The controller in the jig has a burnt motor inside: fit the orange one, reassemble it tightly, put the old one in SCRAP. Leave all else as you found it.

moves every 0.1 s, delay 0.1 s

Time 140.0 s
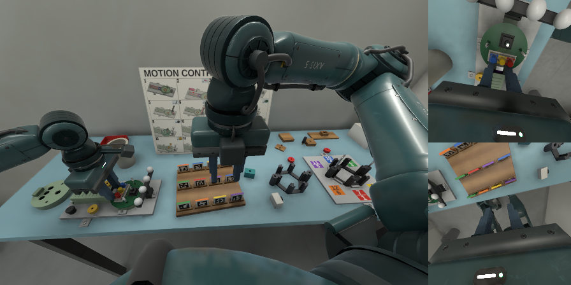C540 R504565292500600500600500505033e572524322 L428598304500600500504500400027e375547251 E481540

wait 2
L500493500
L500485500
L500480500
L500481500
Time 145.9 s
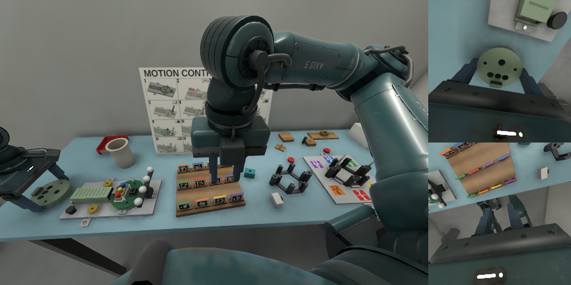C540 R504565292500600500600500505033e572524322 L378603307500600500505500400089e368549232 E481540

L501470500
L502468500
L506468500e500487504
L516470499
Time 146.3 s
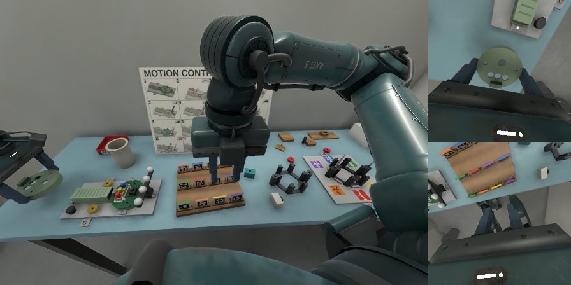C540 R504565292500600500600500505033e572524322 L379590307500600500505500400089e368545233 E481540

L527473499
L539481499
L547488499
L552494498
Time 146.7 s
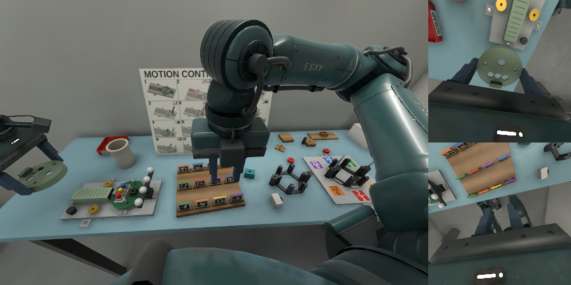C540 R504565292500600500600500505033e572524322 L392581307500600500505500400089e368542236 E481540

L555496498e508494520
L557497499
L557498498
L555499498
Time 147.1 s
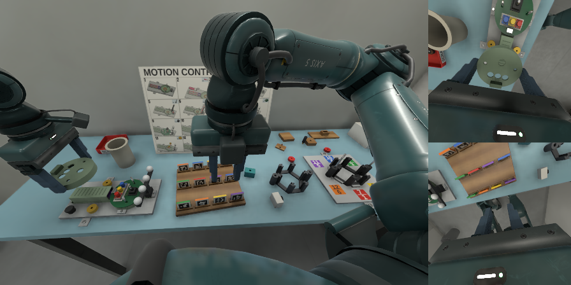C540 R504564292500600500600500505033e572523322 L415578306500600500505500400089e372538244 E481540

L552503498
R500500500 L544511499
L533519499
L517520500
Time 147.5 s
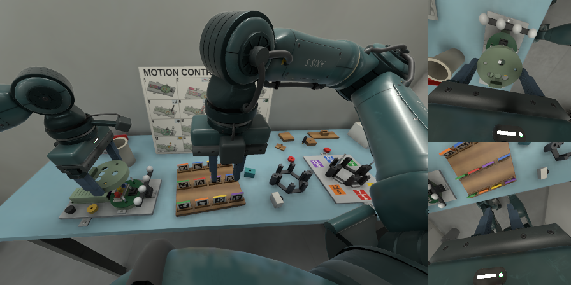C540 R504564292500600500600500505033e572523322 L435581305500600500505500400089e378539255 E481540

L506516500
L500510500
L499505500
L500502500
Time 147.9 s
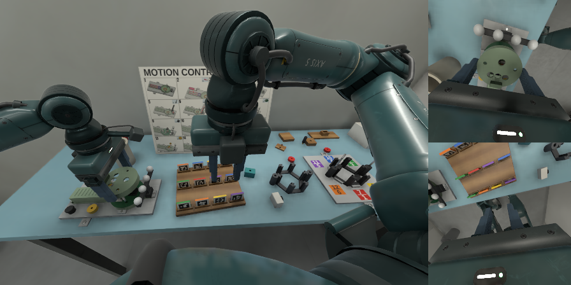C540 R504564292500600500600500505033e572523322 L437587305500600500505500400089e379542258 E481540

L500501500
hold
hold
L499505500
L499509500
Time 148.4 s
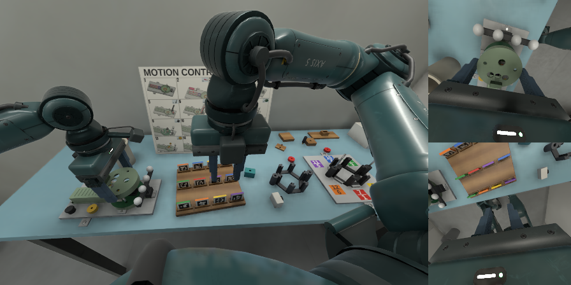C540 R504564292500600500600500505033e572523322 L437587305500600500505500400089e379542258 E481540

L499511499
L500510500
L500512500
L500513500
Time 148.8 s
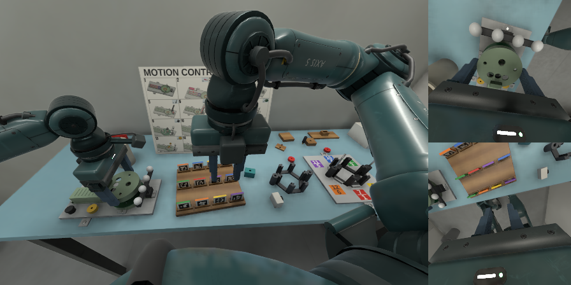C540 R504564292500600500600500505033e572523322 L437592305500600500505500400089e379544257 E481540

L500513500e501503500
L500511500e500501500
L500508500
L500506500
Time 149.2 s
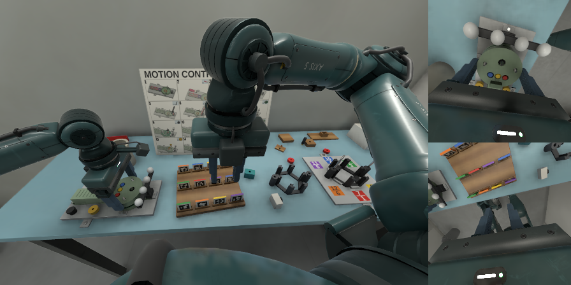C540 R504564292500600500600500505033e572523322 L437597305500600500505500400089e379546257 E481540

hold
hold
hold
L500502500500500500516
hold
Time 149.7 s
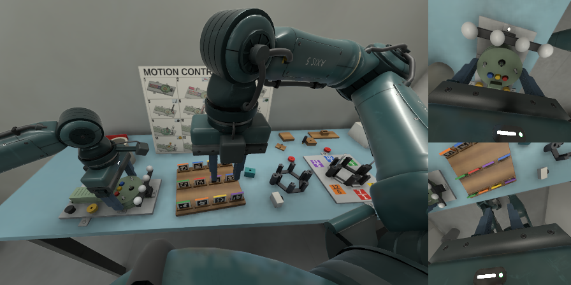C540 R504563292500600500600500505033e572523322 L437597305500600500505500400089e379546257 E481540

hold
hold
hold
hold
L500491500
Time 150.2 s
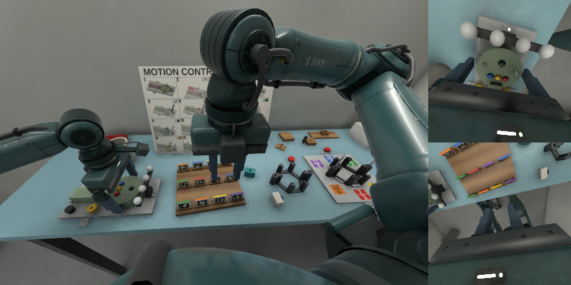C540 R504563292500600500600500505033e572523322 L437598305500600500505500400105e379546257 E481540

L500482500
L500478500
L500480500
L500487500
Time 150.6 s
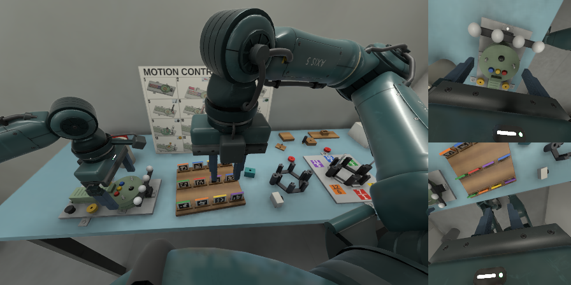C540 R504563292500600500600500505033e572523322 L437591305500600500505500400105e379544257 E481540

hold
hold
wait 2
L497493501500494500460
L493487503500485500460
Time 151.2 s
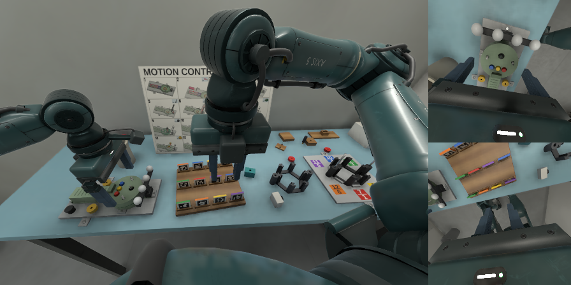C540 R504563292500600500600500505033e572523322 L437589305500600500505500400105e379542257 E481540

L486488506500470500460
L480495509500456500460
L476500510500447500460e494497491
L475502511500445500460e494498491
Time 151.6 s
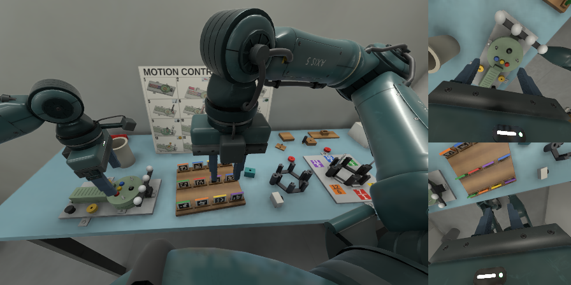C540 R504563292500600500600500505033e572523322 L432585307500600500543500410078e378541256 E481540

L474503511500444500460e495499492
L475505511500445500468e495501492
L478509509500452500500e497502495
L482514507500461500500
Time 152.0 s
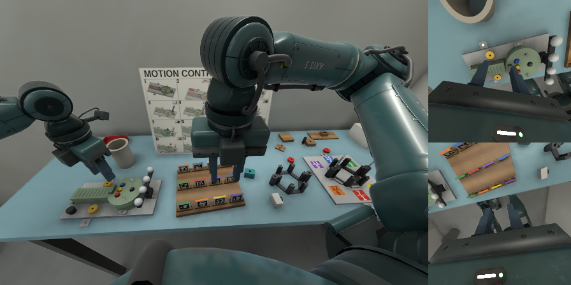C540 R504565292500600500600500505033e572524322 L422587311500600500594500467042e376541252 E481540

L490516504500477500500
L497514502
L500509500
L500505500500500500500
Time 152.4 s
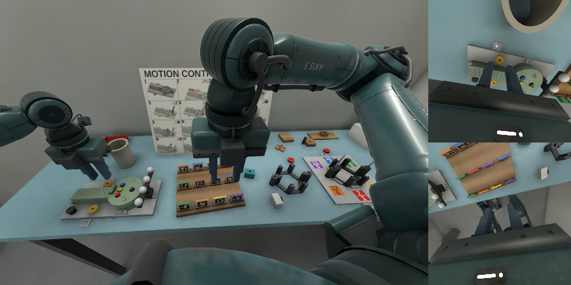C540 R504565292500600500600500505033e572524322 L417593314500600500600500504028e375544251 E481540

L500502500
hold
hold
L500509500
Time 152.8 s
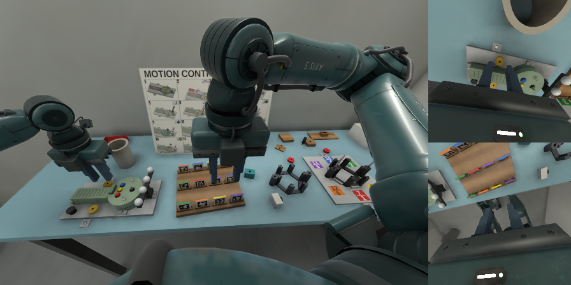C540 R504565292500600500600500505033e572524322 L417595314500600500600500504028e375545251 E481540

L500517501
L500518501
L500514501
L500509500
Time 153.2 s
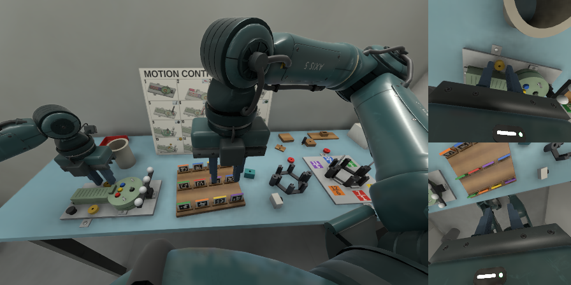C540 R504565292500600500600500505033e572524322 L417600314500600499600500504028e375547251 E481540

L500505500
L500502500
L500501500
hold
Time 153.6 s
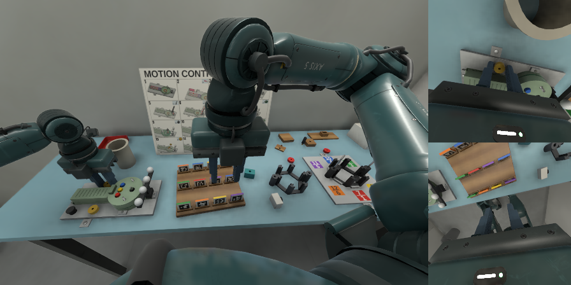C540 R504565292500600500600500505033e572524322 L417603314500600500600500504028e375548251 E481540

hold
L500500500500500500485
hold
hold
hold
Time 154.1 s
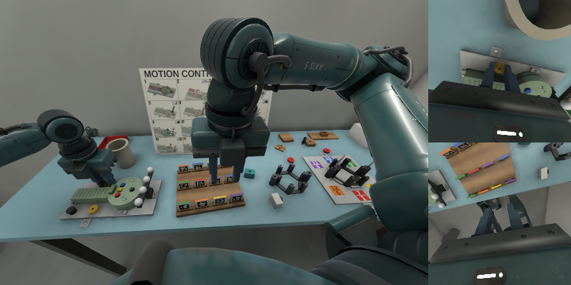C540 R504565292500600500600500505033e572524322 L417603314500600500600500504021e375548251 E481540

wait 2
L500491500
L500482500
L501473500501499500500
L502470500500496500500
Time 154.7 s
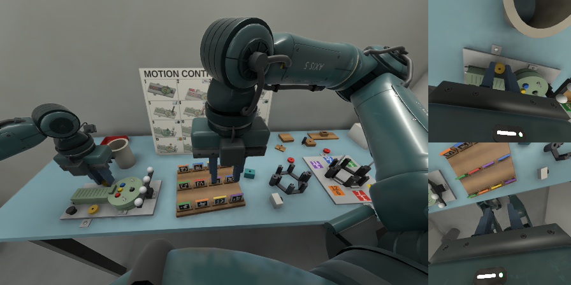C540 R504565292500600500600500505033e572524322 L417598314500600500600500504020e375547251 E481540

L506469499500487500500e503483503
L510470499500477500500
L514479499500467500500
L517489499500460500500
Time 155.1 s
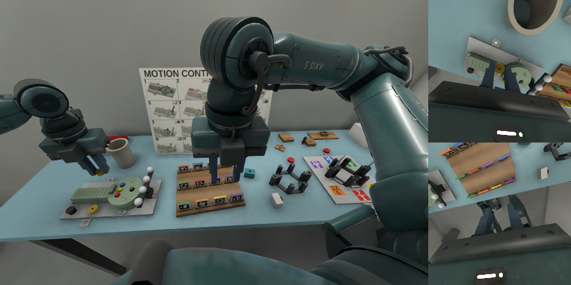C540 R504565292500600500600500505033e572524322 L420585314500600500596500527020e376541252 E481540

L520496499500453500500
L522496499500448500500
L523496499500446499500e509493512
L523496499500446499500e508491510
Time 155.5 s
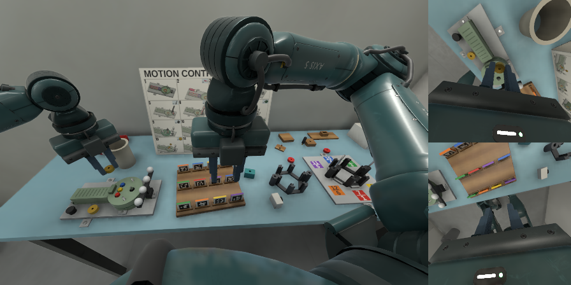C540 R504565292500600500600500505033e572524322 L428583313500600500557500582020e379539256 E481540

L523496498500446500500
L522498498500449500500
L517506499500460500500
L510513500500473499500
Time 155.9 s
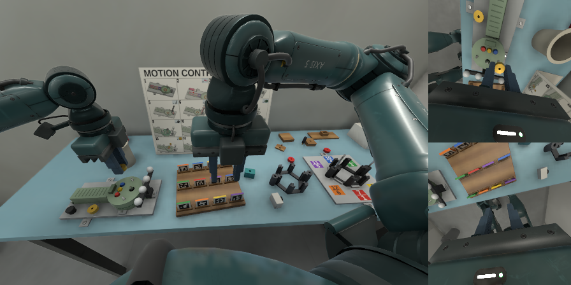C540 R504564292500600500600500505033e572524322 L437582312500600500487500599020e382536261 E481540

L505515500500486499500
L502512500
L500507500
L499504500
